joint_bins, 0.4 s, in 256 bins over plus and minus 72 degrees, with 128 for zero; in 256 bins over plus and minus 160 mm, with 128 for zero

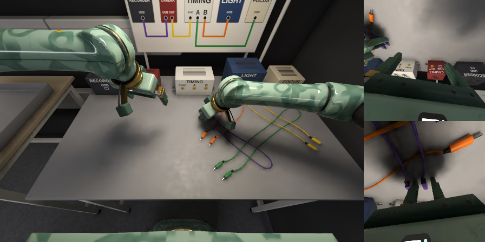R joints 90 36 -98 104 82 -69 56, 542 -98 16, 34 25 -91, -61 79 -1, 32. L joints 113 38 -99 121 101 -90 97, 496 112 158, 41 -10 -90, 26 97 1, 110. Torso joints 285. Base. Head 0 52. Camera 162 0 463, 61 0 -79, 0 -100 0

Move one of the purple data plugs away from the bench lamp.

128 128 128 128 128 128 128 11 128 128 128 128 128 128 128 255 128 128 128 128 128 128
